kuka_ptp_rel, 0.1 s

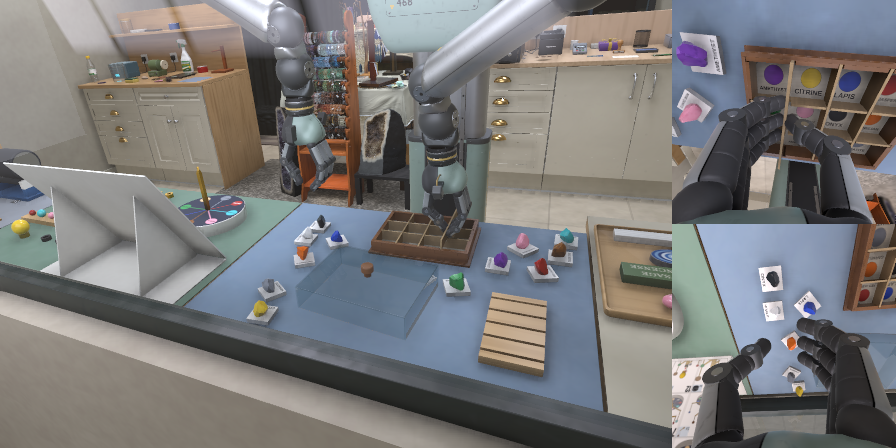R joints 99 46 -124 130 -65 -13 80, 371 -216 962, 1 0 -100, 0 100 0, 30, tips 0 -24 145, 23 23 147, 0 23 147, -23 23 147. L joints 84 10 -127 115 -62 -18 -78, 314 84 856, -3 10 -99, -1 -99 -10, 0, tips 0 9 144, 23 -6 146, 0 -6 146, -23 -7 146. Torso joints 857. Base. Camera 1168 245 1310, -80 -40 -45, -41 91 -9

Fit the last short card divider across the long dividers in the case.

R: GRIP(30.4)
L: PTP_REL {A1 -0.20, A2 -0.18, A3 -0.19, A4 0.19, A5 0.02, A6 -0.97, A7 0.50}
L: GRIP(0.5)
